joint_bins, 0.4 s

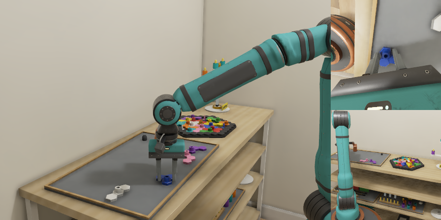R joints -13 1 117 0 62 93, 607 130 32, 0 0 -100, 98 18 0, 36. Camera 433 1058 511, 18 -95 -26, -98 -19 0

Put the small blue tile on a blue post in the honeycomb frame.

128 128 128 128 128 128 0
